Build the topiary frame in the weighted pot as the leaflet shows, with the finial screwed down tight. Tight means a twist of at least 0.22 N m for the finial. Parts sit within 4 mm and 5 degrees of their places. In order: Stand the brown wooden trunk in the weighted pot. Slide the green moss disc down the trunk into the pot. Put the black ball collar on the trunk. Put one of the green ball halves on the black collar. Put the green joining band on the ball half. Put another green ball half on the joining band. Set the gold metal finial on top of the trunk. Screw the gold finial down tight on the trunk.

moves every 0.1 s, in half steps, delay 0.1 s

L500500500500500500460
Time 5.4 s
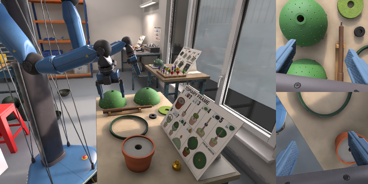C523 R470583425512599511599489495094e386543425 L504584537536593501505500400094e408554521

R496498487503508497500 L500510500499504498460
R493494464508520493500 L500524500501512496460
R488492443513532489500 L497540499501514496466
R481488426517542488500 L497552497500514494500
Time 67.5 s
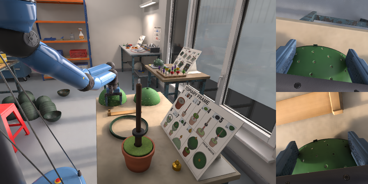C523 R457640515500600497402500481094e432569441 L446638570500600501598500519094e392578510

R494440521512498490500 L506454479494498487500
R499404517513498481500 L509418476495498478500
R514394506514494477500 L520408464498496473500
R534400496515490474500 L535414451499492471500
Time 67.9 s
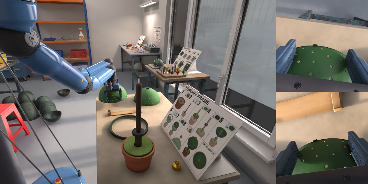C523 R458630515508600499402508481094e429573439 L447628570508600503598492519094e389581509

R557412482516486472500 L554426437499488469500
R575420472516482470500 L569432426498486467500
R582424468516482470500 L573434420500486466500
R582426468516482472500 L575432420502488466500
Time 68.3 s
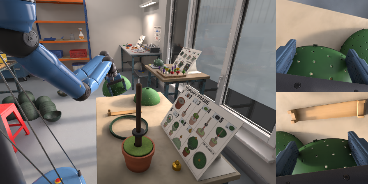C523 R472611508530595506408531474094e429579432 L455610562529595511592469526094e387586502

R580426468518480471500 L573432420504488465500
R578426467518480471500 L575432420506488465500
R580428467518480471500 L575432420506488465500
R580428468519480473500 L577428419506490467500
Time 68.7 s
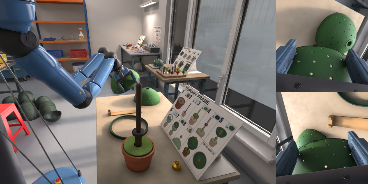C523 R492596497550585518422553467094e432585423 L469596548548585523578447532094e388589494

R578428469519480473500 L578428421508490466500
R573426471521480473500 L577426423510490465500
R565422480523482472500 L571422434512494465500
R558420490522484470500 L567416445513496462500
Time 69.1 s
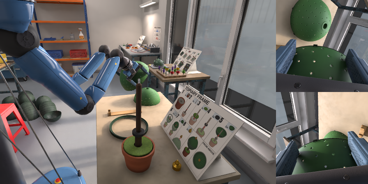C523 R512580487565569533440573466094e437588415 L484581536561569538561428534094e392590485

R549414501524486469500 L561412460515498462500
R542408512524488469500 L557404474517502461500
R533404523525490467500 L552400486519504460500
R526400530527490466500 L549396495521506460500
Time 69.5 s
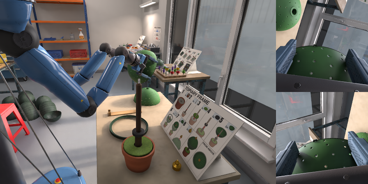C523 R526562483577545545462589475094e441588412 L495562530573546551539411525094e396588481

R521398533527490464500 L547394502521508460500
R520396536525492465500 L544392505523508459500
R520396538525492465500 L544392505523508461500
R517408534521492468500 L539404503520508464500
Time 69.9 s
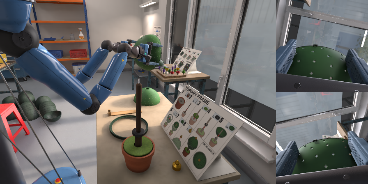C523 R534539487584514552488599492094e445586414 L503540534581515556513401508094e400586482

R504446526512492479500 L527442493512508477500
hold
hold
hold
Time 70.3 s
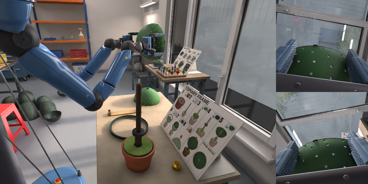C523 R538527490585496553503600502094e448583416 L507528537582496557497400498094e403583484

hold
R501458523510494484500 L522452491510508484500
R513416529519492469500 L535410499521508468500
R511404528520490464500 L533400498524510463500
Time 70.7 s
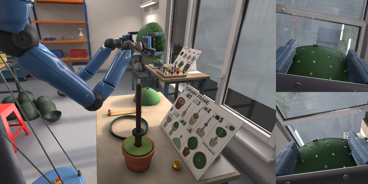C523 R539523491585490553508600506094e449582416 L508524538582490556492400494094e404582484

R503408522520490462500 L523404493525512465500
R490410516519488460500 L510406486527512466500
R482416508517488461500 L500412481527512466500
R475428501517488461500 L492424475530514468500
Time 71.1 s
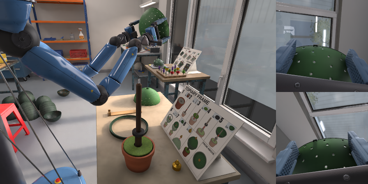C523 R543503493575459552534591523094e454577419 L512503540578460549467408477094e409577488

R472442498516488459500 L487436473532514467500
R468460498514488458500 L483454474532512467500
R467478496514490458500 L483474472532512469500
R466496492515492460500 L478492471532510469500
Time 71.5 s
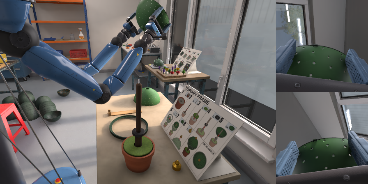C523 R538489490555433549557574537094e458575418 L508490537568433531444426463094e409575492

R467506481515494460500 L469502476530508470500
R466512477513492460500 L466510477531508473500
R465516475508492460500 L463514476534508475500
R460520473504492459500 L461520475535510478500
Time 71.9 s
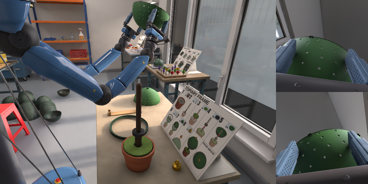C523 R531490487529415543573549548094e459576416 L502490532552415509428450452094e408576494

R457526471501492458500 L458524473538510482500
R455530470499492456500 L457530471539508485500
R452532469495494458500 L455532470541506489500
R450534468491494459500 L452534467541504491500
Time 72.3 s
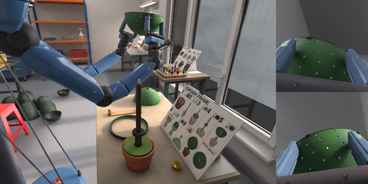C523 R522496481499410543581524553094e462576412 L493496526539410481419476447094e405576498

R448536468487494460500 L449534466541504496500
R447536466482498464500 L449534464540504502500
R445536465477498467500 L448536462540502506500
R443534466474498470500 L446534461538502513500
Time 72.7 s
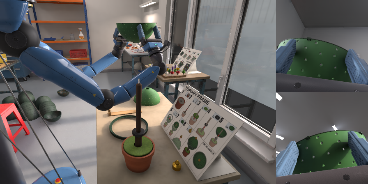C523 R511504474472419551584505554094e463578406 L482504519536419453417495445094e400578501

R441534466468500472500 L445534459537502518500
R439534467465500475500 L445534459536500520500
R444532469467500477500 L450532461534500521500
R465520482481500485500 L469518476521500514500
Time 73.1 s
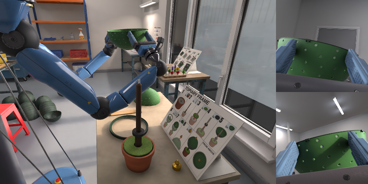C523 R499512467457441568584501554094e459584397 L470512510545441433417500445094e391584502

R487506493
L502500499
hold
hold
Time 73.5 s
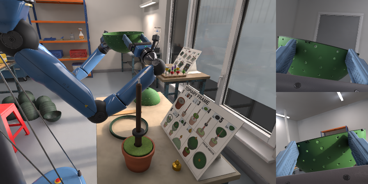C523 R494515464453450573584500554094e458585395 L466515507548451428417499445094e389585502

hold
R481488491500502500500 L487488493500504500500
R463478482500506500500 L476478489500510500500
R448472474500512500500 L466470486500512500500
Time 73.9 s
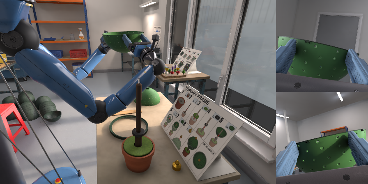C523 R493514464454450573584500554094e457586395 L465514507547450427416499446094e389585502

R437466472500514500500 L460466481499514498500
R432464469500514500500 L458464480499516498500
R432464469502514499500 L457464478500516500500
R432464469502514499500 L457464478500516500500
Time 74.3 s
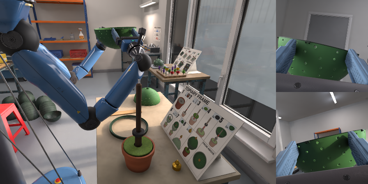C523 R480507457462450578590501544094e449592390 L457507503539450423411500455094e389584503

R435466472500514500500 L460466479500516500500
R444472476500512500500 L467470481500514500500
R457478482502508499500 L474476485500510500500
R476488491 L485488492
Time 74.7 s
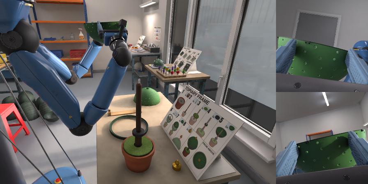C523 R466500451471450582594501534094e441596387 L449500499530450419406500466094e390583505

R493496498
L502500499
hold
R500498500499500498500
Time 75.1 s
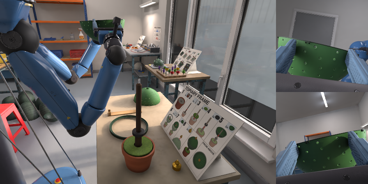C523 R463499450472449582595500532094e440596386 L447499498528450418405500467094e390583505

R498498501 L499498498
B500499497
B499497494
B499496492
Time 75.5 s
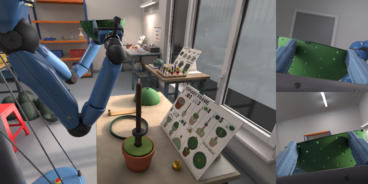C523 R463499449473450582595500531094e440596386 L447499498528450418405500468094e390583505

B499495490
B499494488
B499493487
B499493485
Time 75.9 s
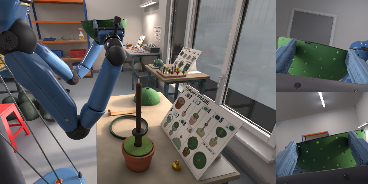C523 R466499444475450583596500528094e440596382 L451499493526450417404500471094e394583502

B499493484
B499493484
B498492484
B498492484
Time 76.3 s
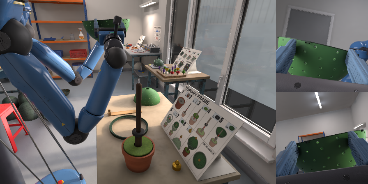C523 R469499436479450584597500524094e440596375 L456499486522450416403500475094e399583497

B499493485
B499494487
B499495488
B499496490
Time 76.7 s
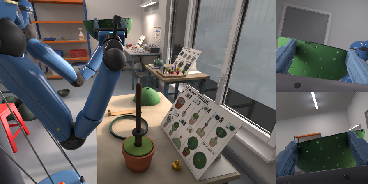C523 R471499428483450585598500519094e440596369 L461499478518450415402500480094e405583493

B500496493
B500497496
B500499498
B499500498
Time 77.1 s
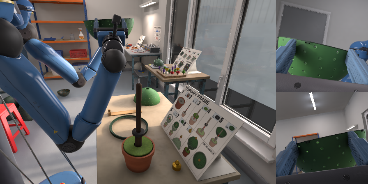C523 R472499424485450585599500517094e440596365 L463499475516450415402500482094e407583490

B499499497
B500497494
B500496492
B499495489
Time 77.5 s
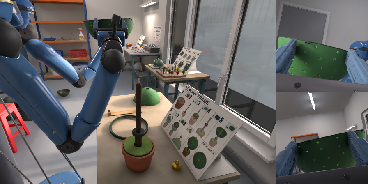C523 R472499423486450585599500516094e439596364 L463499474515450415401500483094e408583489

B499494487
B499493486
B498493485
B498492484
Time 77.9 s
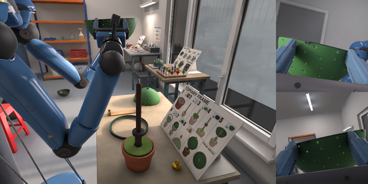C523 R474499416489450586599500512094e439596359 L467499467512450414401500487094e413583485

B499492484
B499492484
B499493484
B499493486
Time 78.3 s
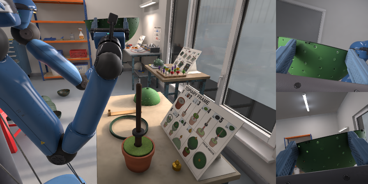C523 R475499407494450586600500507094e437596352 L471499458507450413400500492094e417583479

B499494487
B499495489
B499496491
B499497493
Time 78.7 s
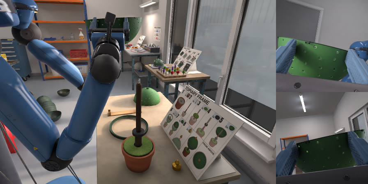C523 R476499400497450586600500503094e436596346 L474499451504450413400500496094e421583474

B499498496
hold
B500499497
B500497494
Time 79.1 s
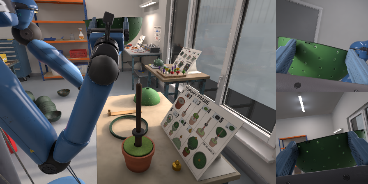C523 R476499397498450586600500502094e435596344 L475499449503450413400500497094e422583472

B499495490
B499494487
B499493486
B499493486
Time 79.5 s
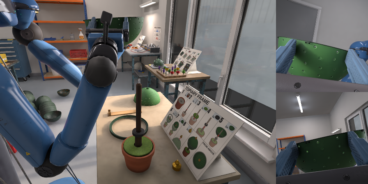C523 R477499393501450587600500499094e434596340 L477499444500450413400500500094e425583469

B499493486
B499495488
B499496492
B500498496
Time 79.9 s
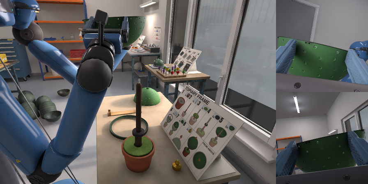C523 R477499385504450586600500495094e433596335 L480499436497450413400500504094e429583464

hold
hold
hold
hold
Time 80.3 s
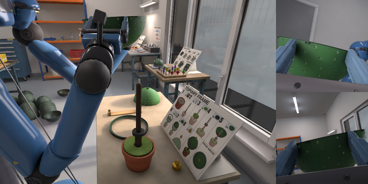C523 R477499384505450586600500494094e432596334 L480499435496450413400500505094e429583463

hold
R512510486 L510510486500498500500
R529522472500498500500 L523522474
R542530461500494500500 L536530461500496500500
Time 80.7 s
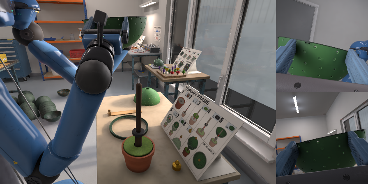C523 R478500383505450586600500494094e432596333 L481500434496450413400500504094e429583462

R551536455500494500500 L541536451500494500500
R552538452500494500500 L543540449500494500500
R550540453500494500500 L543540449500496500500
R550540453 L541538449500496500500
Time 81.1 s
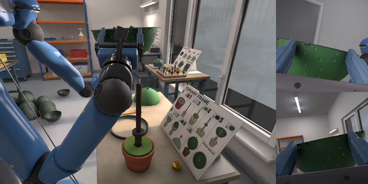C523 R489508373501450587600500498094e434595330 L490508425500450413400500501094e429585456

R548538453500496500500 L539538450500494500500
R542532460500494500500 L532534456
R533524471 L525526467501498502500
R517514486 L513512481503498501500
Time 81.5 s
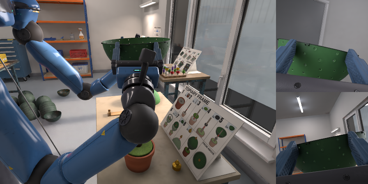C523 R499516362498450586600500502094e438593326 L498516414502450414400500497094e429586451

L502502493
hold
hold
R499498503
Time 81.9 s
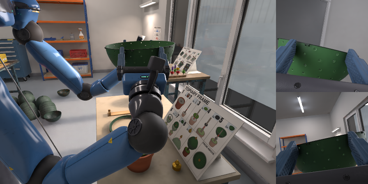C523 R502518360498450586600500503094e439593325 L500518412503451413400499497094e429586450

hold
hold
hold
R497508516499500504500 L497506511499500504500
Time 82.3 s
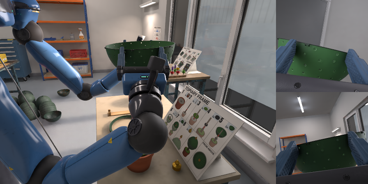C523 R502518360498450586600500503094e439593325 L500518412503451413400499497094e429586450

R495518523499500509500 L493516519499500509500
R495524518500500508500 L494522514
R497526509 L495524506499500504500
R499528504 L498526501
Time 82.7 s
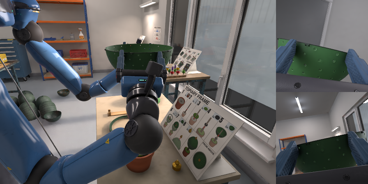C523 R501522363500450586600504503094e435595326 L500522415505451413400495497094e427587451

R499528503 L499528498
R499528503 L499528498
R499532504 L498530501
R499544504 L498544501
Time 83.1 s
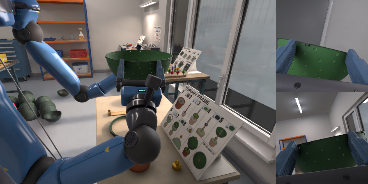C523 R501528363500449586600505503094e432596327 L500528415506450413400494497094e424589450

R499560504 L498560501
R499574503 L499574498
R499584503 L499582498
R499588503 L499586498
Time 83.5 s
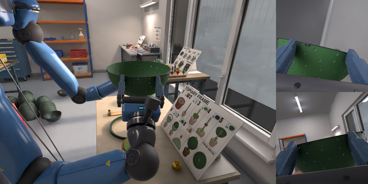C523 R501541363500449586600505503094e427598328 L500541415506450413400494497094e421591449

R499588504 L498586501
R499588504 L498586501
R499586504 L499586498
R499582503 L499582498
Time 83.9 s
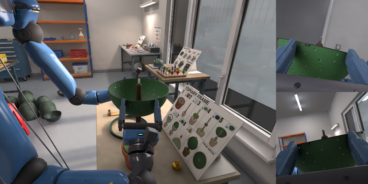C523 R501560363500449586600505503094e423599329 L499560415506450413400494497094e418593449

R499574503 L499572498
R499554504 L499552498
R499536504 L498534501
R499524504 L498524501
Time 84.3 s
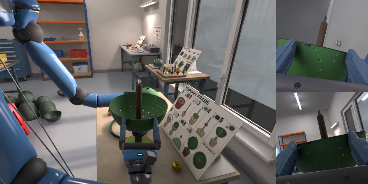C523 R501576363500449586600505503094e423599329 L500576415506450414400494497094e419592449

R499518503 L499518498
R499512503 L499510498
hold
hold
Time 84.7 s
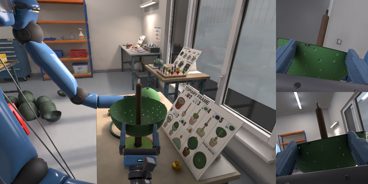C523 R501581363500449586600505503094e423599329 L499581415506450413400494497094e420592449

R501498502 L501498502
R499500498 L499498504
R500502494 L499500509
R501502489 L499502511
L500500508
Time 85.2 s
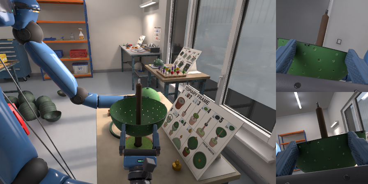C523 R501581362500449586600505503094e424599329 L499581416506451413400494497094e420592449

hold
hold
hold
R499506484 L499506517
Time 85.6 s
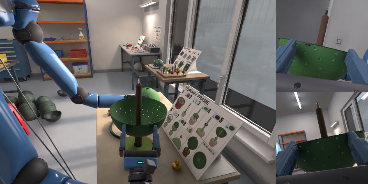C523 R501581362500449586600505503094e424599329 L499581417506451413400494497094e420591450

R501510464 L498510534
R501506451503500503500 L501508544497500503500
R499498444509500510500 L504504545491500511460
R498484440523502520500 L512496532481502525460
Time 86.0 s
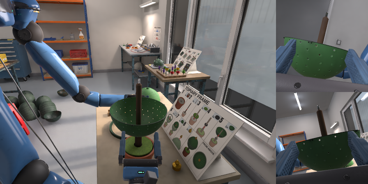C523 R501582353501448585600507503094e425598327 L500583424507449414400492497094e422590452

R497468438537502530500 L520488517472504538460
R497460430547500537500 L526484511463508549460
R497458423555498541500 L531484511456510554473
R498462415559494542500 L535488518450514555500
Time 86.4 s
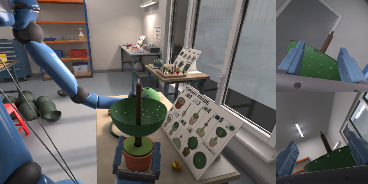C523 R501575338517427566595530508094e419600327 L505580429522435428408461507056e420591452

R502466405561490540500 L537494524448516556500
R503470396562488537500 L541498529446518555500
R501476391566486536500 L542500533442522554500
R500482387569482533500 L543504537437524553500
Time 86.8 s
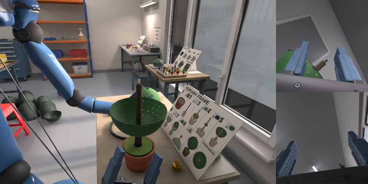C523 R501568316538413531581547534094e409602330 L513579434544424452434436540051e415594448

R501486382572478530500 L544510541433526553500
R502490380578476528500 L547514542428528550500
R502494380579476523500 L548518539425530547500
R501496384579476519500 L547518537420532544500
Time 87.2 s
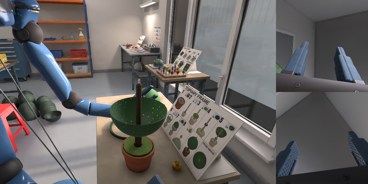C523 R501566290556417491562534570094e400602334 L524582443567428480471450582051e410596445

R499498389581476517500 L546520534417532543500
R496500394581478512500 L544520528416532539500
R493500404578482509500 L542516520418530534500
R488498422567486506500 L537512511429526529500
